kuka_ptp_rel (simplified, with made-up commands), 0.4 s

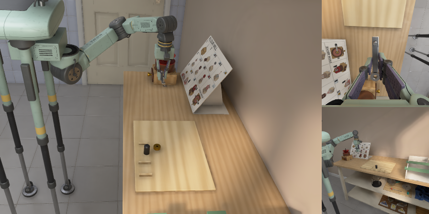R joints -47 110 67 99 65 107 29, 676 -57 1051, 0 -1 -100, -100 -3 0, 15. Torso joints 615. Base. Camera 487 -1272 1710, 13 81 -57, 99 -10 8

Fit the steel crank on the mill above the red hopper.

PTP_REL {A1 -8.12, A2 0.96, A3 0.33, A4 -6.15, A5 0.86, A6 2.30, A7 13.37}
GRIP(0.2)
